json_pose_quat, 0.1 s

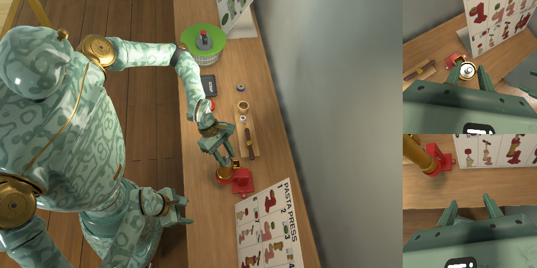R 403 -57 176, 50 26 -82, 46 -89 0, 60. L 495 136 237, 53 -28 -80, -47 -88 0, 37. Camera 533 -356 1198, -13 50 -85, 97 24 -1
{"right": {"position": [0.403, -0.057, 0.176], "rotation": [0.070, -0.927, -0.228, -0.289], "gripper": 0.060}, "left": {"position": [0.495, 0.136, 0.237], "rotation": [0.074, 0.921, -0.229, 0.307], "gripper": 0.037}}

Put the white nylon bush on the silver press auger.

{"right": {"position": [0.402, -0.057, 0.176]}, "left": {"position": [0.495, 0.146, 0.271], "rotation": [0.074, 0.931, -0.205, 0.294]}}
